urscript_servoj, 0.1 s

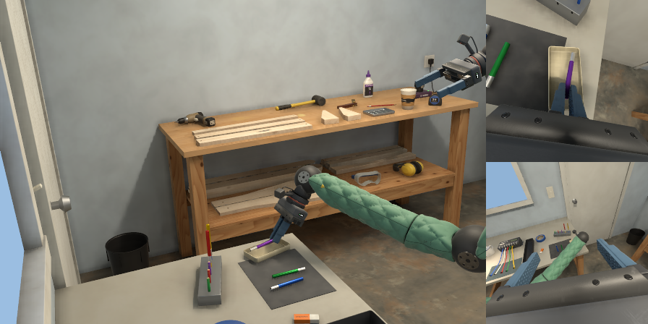R joints 35 35 -20 146 -134 79 19, 617 -118 480, 70 62 -35, 68 -73 7, 110. L joints 37 -13 -2 67 -41 -86 60, 990 138 40, 33 49 -81, 83 -56 0, 9. Torso joints 782. Camera 296 1292 767, 54 -78 -33, -83 -55 -6
servoj([0.6082, 0.6064, -0.3531, 2.5514, -2.3304, 1.3774, 0.3356]) # right
rq_move(0) # right
servoj([0.6406, -0.2341, -0.0279, 1.1708, -0.7141, -1.4993, 1.0517]) # left
rq_move(235) # left
set_torso([0.782])

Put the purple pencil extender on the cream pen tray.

servoj([0.6090, 0.6059, -0.3538, 2.5628, -2.3310, 1.3786, 0.3366]) # right
servoj([0.6384, -0.2339, -0.0280, 1.1741, -0.7125, -1.4986, 1.0503]) # left
rq_move(255) # left
